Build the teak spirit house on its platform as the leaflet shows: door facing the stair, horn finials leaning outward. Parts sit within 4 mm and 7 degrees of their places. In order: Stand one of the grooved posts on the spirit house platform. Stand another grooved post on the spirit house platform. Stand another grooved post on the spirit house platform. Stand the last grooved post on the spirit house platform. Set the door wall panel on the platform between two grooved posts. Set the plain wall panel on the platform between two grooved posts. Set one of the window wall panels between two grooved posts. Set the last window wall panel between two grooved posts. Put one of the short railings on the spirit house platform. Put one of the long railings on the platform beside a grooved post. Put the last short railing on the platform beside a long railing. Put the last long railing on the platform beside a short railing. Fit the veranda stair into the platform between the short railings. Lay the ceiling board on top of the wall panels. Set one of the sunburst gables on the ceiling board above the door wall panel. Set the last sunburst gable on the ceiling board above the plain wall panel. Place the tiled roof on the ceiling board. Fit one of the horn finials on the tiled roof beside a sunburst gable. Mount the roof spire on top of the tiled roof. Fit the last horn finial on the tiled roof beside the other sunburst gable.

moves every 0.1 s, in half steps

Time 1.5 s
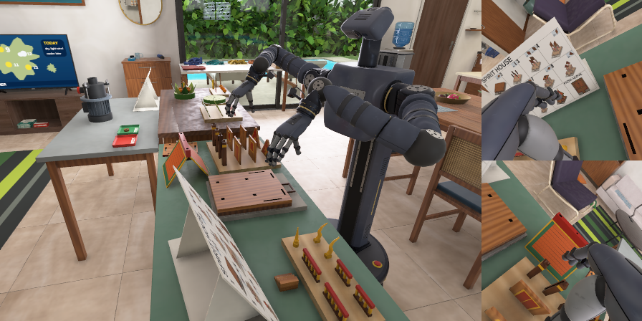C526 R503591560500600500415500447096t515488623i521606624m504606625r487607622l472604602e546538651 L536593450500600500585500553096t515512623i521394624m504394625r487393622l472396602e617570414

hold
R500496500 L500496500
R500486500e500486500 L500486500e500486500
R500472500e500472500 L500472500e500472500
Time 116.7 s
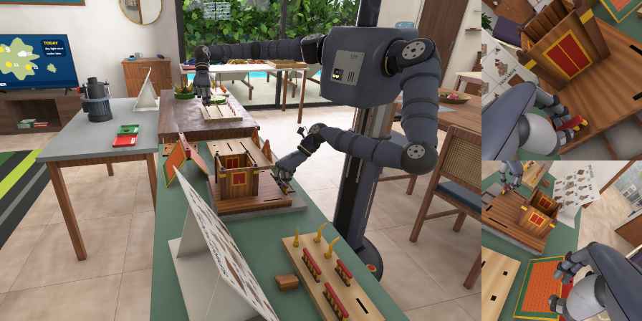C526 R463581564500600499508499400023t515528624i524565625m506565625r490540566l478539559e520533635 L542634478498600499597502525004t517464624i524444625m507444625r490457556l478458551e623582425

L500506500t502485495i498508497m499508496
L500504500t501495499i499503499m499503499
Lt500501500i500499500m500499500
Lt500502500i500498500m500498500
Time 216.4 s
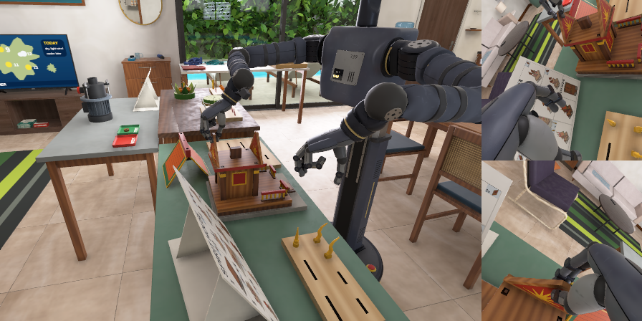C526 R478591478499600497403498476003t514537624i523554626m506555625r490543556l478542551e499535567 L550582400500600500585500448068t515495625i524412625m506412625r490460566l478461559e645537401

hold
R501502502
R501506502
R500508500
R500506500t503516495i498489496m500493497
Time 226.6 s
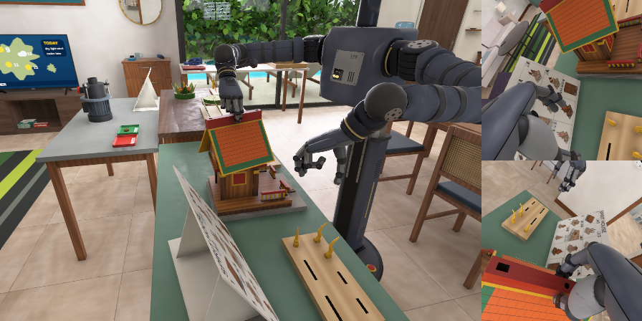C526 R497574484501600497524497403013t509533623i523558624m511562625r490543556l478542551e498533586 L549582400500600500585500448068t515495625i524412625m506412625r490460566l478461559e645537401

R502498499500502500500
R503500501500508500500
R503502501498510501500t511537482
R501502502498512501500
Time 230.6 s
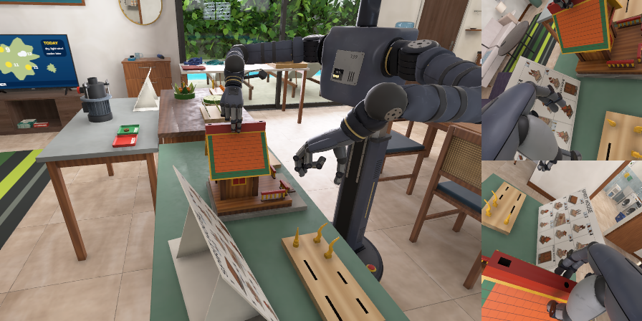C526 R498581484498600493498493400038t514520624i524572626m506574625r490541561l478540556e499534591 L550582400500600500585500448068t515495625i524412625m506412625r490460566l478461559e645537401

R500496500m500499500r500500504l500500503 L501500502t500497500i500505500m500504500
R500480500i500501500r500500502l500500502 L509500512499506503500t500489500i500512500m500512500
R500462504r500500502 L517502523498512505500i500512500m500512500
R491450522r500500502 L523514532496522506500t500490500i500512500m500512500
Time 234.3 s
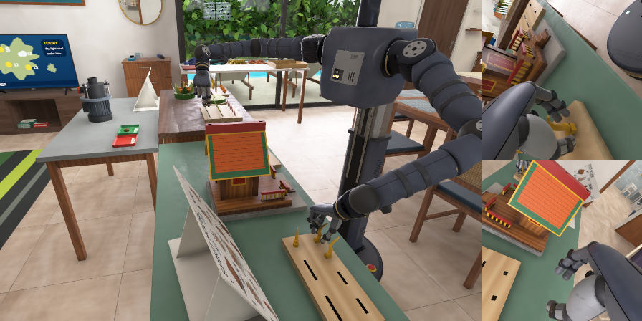C526 R463581564500600500508500400038t515520624i524573626m506573625r490540566l478539560e520530635 L563645419474596493524500403027t515474624i524432625m506432625r490460567l478461559e645560408

hold
Lt500496500i500505500m500504500
Lt500496500i500505500m500505500
Lt500496500i500505500
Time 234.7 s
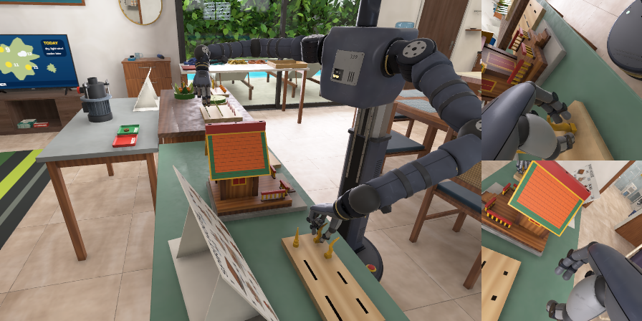C526 R463581564500600500508500400038t515520624i524573626m506573625r490540566l478539560e520530635 L563645419474596493524500403017t515470624i524438626m506437625r490460567l478461559e645560408

Li500505500m500505500
Lt500496500i500506500m500505500
Lt500496500i500506500m500505500
Lt500496500i500506500m500505500
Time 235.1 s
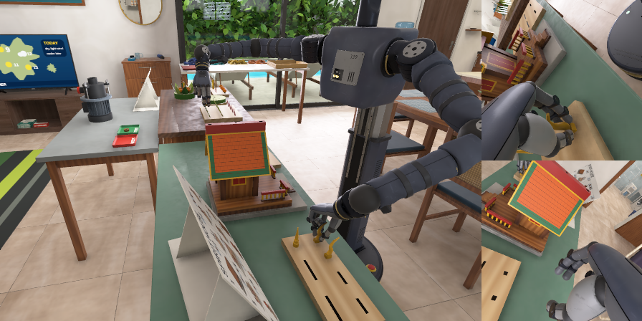C526 R463581564500600500508500400038t515520624i524573626m506573625r490540566l478539560e520530635 L563645419474596493524499403007t516465624i524445626m506442625r490460567l478461559e645560408

Lt500499500i500503500m500501500
Lt500494498i499503499m500502499r500500499
Lt501488496i498504497m500504497r500500497l501500497
Lt501485495i498505497m499506497
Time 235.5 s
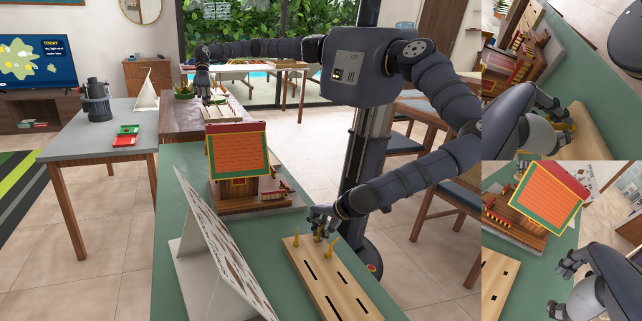C526 R463581564500600500508500400038t515520624i524573626m506573625r490540566l478539560e520530635 L563645419474596493524499403005t515465624i524447626m506443626r490460566l478461559e646560408

Lt501487495r500500497
R502492495 L500492500t501487496i499507498m499508497r500500497l501500498
R507480489 L500480500r500500497l501500498
R516472473494504496500 L500462500i498508497r500500497l500500498
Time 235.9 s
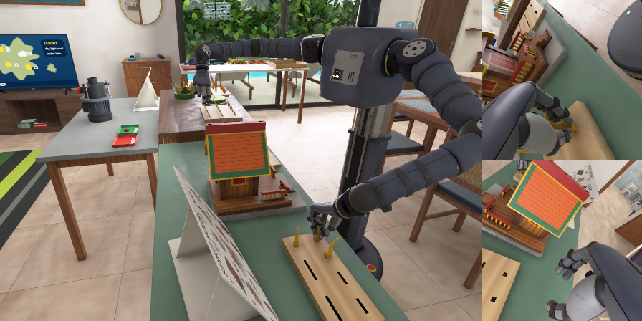C526 R464579563500600500508500400038t515520624i524573626m506573625r490540566l478539560e520529635 L563643419474596493524499403002t516462624i524448625m505443625r490460562l479460555e646559408

R526474454488508490500 L501446502i498506498r500500497l500500498
R535480438484510485500 L498428505
R543486426480512482500 L493412511m500508496r500499497l500499498
R547494421478514480500 L488402519
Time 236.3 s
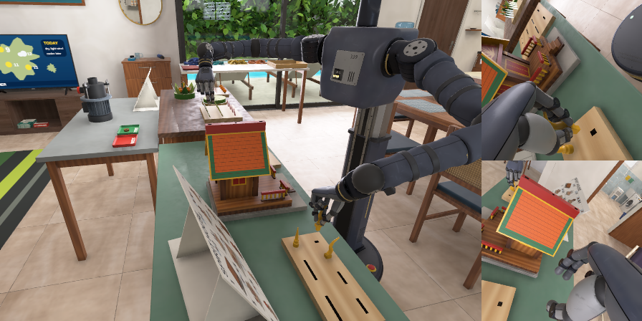C526 R470575552508599491502490400038t515520624i524573626m506573625r490540566l478539560e519530634 L562631420474596493525499403001t516462624i524448625m505443626r490460559l479460554e650553406

R549502420477514479500 L483400528e504460488
R547510421477514479500 L477402536500502500500t500488496r499499499l500499499
R545516421475516479500 L474406544
R542524425478514480500e491514488 L470412552
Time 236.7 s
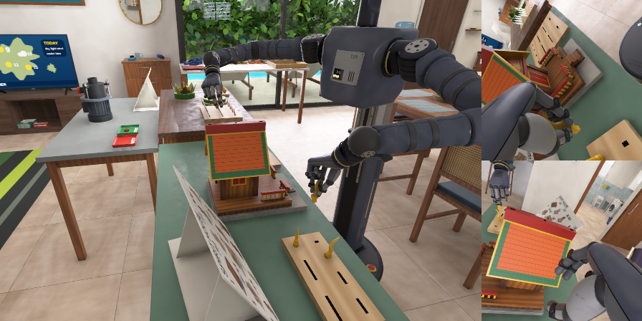C526 R480576534521594473489475404038t515520624i524573626m506573625r490540566l478539560e518533633 L558610426474596493524499403001t515462624i524448625m505444625r490459557l478459552e649546404

R540530434481512484500 L467416555r500499499l500499499
R529534451485510488500 L465422560502502499500
R519536470 L462426563
R510528486497502497500 L457428569
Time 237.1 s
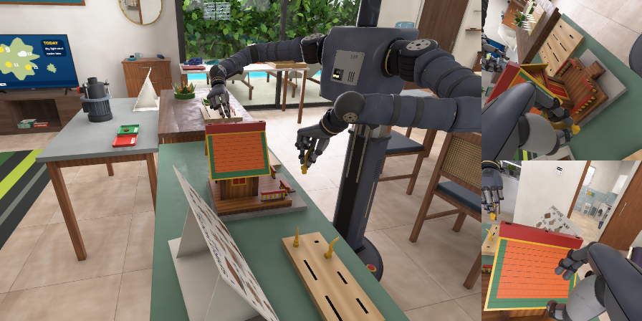C526 R488582521528587460478465409038t515520624i524573626m506573625r490540566l478539560e516537630 L551592438474596493523499403001t515462624i524448625m505444625r490458556l478458551e641544402

L456432572e434486499
L455438574502502499500e428484501
L455442574
R500500500 L454446577
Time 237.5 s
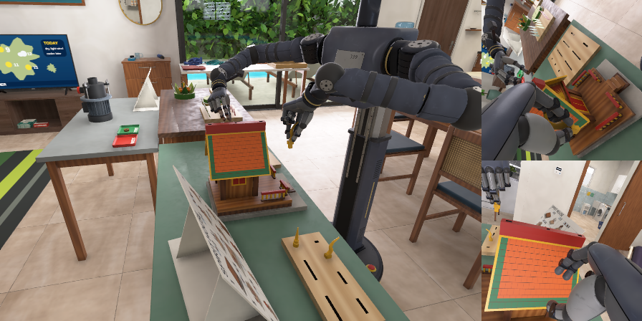C526 R488585520529587459477465409038t515520624i524573626m506573625r490540566l478539560e516537629 L541577456475597494522500402001t515462624i524448625m505444625r490458556l478458551e626541403

L453448579
L450452583
L450458585500502500500
L452468584e414478534
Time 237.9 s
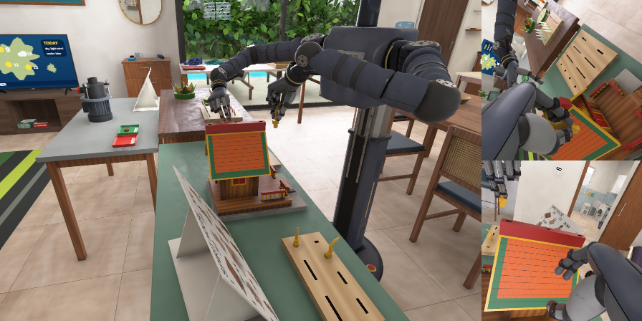C526 R488585520529587459477465409038t515520624i524573626m506573625r490540566l478539560e516537629 L530566473475597494522500402001t515462624i524448625m505444625r490458556l478458551e607538408

L455476579e425480534
L462488565e438488534
L472504546e457498527
L484510527
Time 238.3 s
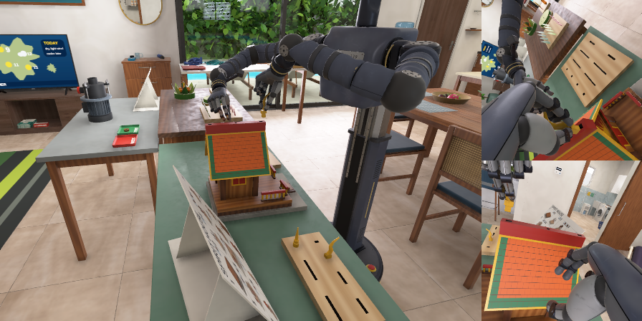C526 R488585520529587459477465409038t515520624i524573626m506573625r490540566l478539560e516537629 L522564487475597494521499402001t515462624i524448625m505444625r490458556l478458551e593535415

L493506509t500488496i499505498m500509496r500499500
hold
L502502499
hold
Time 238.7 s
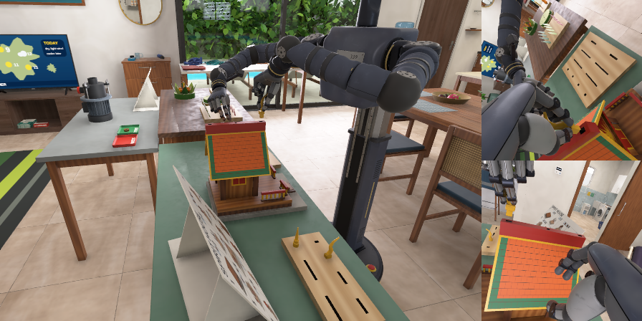C526 R488584520529587459477465409038t515520624i524573626m506573625r490540566l478539560e516537629 L521565489475597494521500402001t515462624i524448625m505444625r490457556l478458551e592535416

L502500499501504502500
L501502497501508504500
L501504497503510503500
L501504497503510503500
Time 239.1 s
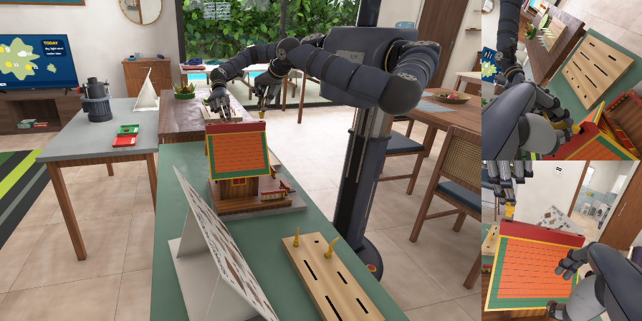C526 R488585520529587459477465409038t515520624i524573626m506573625r490540566l478539560e516537629 L521566489473596497517501401001t515462624i524449625m505444625r490457556l478458551e593537415

L501502497502510506500
L501504497502510506500
L502504499501510504500
L501504497501510504500
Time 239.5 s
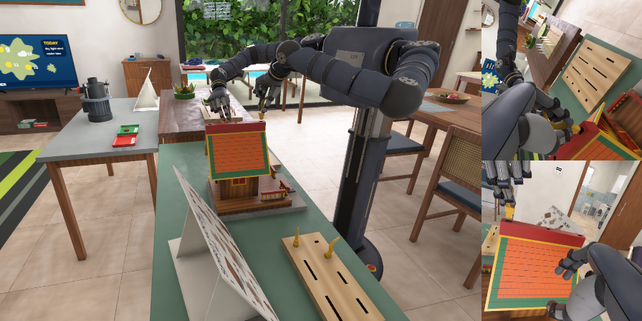C526 R488585520529587459477465409038t515520624i524573626m506573625r490540566l478539560e516537629 L521566488470595500509503400001t515462624i524449625m505444625r490457556l478458551e594539415

L501504497501508504500
L502506499
L500506500
L500506500
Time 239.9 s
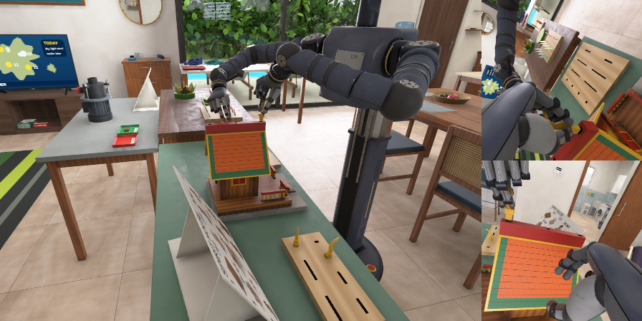C526 R488585520529587459477465409038t515520624i524573626m506573625r490540566l478539560e516537629 L521567488468595502506504400001t515462624i524449625m505444625r490457556l478458551e595540415

L500506500t499488496m500510495
L502510499
L502512499
hold
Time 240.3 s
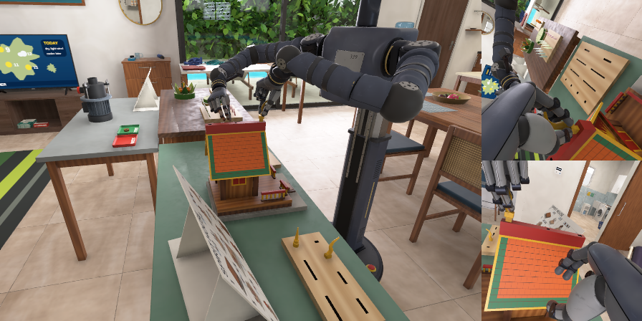C526 R488585520529587459477465409038t515520624i524573626m506573625r490540566l478539560e516537629 L521569488468595502506504400001t515462624i524449625m505444625r490457556l478458551e595541415

hold
hold
L501506502500494500500
L501512502502490499500
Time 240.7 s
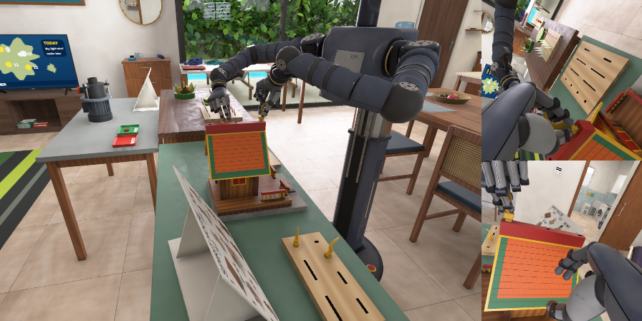C526 R488585520529587459477465409038t515520624i524573626m506573625r490540566l478539560e516537629 L521570488468595502506504400001t515462624i524449625m505444625r490457556l478458551e595542415

L500512500500492500500
L500508500500496500500t500491497i499503499m500507496
Lt500497499i500501500m500503499
Lt500501500i500499500m500499500
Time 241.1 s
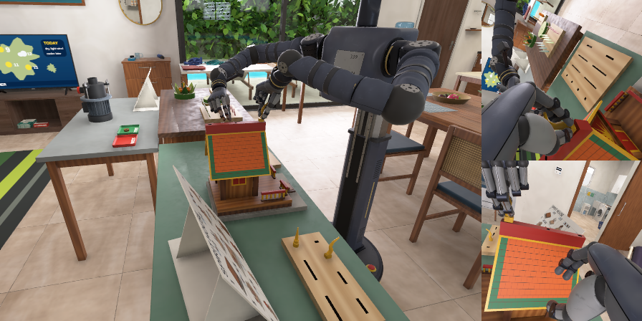C526 R488584520529587459477465409038t515520624i524573626m506573625r490540566l478539560e516537629 L521572488468595501511505401002t515463624i524448625m505443625r490457556l478458551e596542415

L500502500t500502500i500498500m500498500
Lt500503500i500496500m500497500
L500502500t500504500i500495500m500496500
Lt500511500i500485500m500489500r500501502l501502502
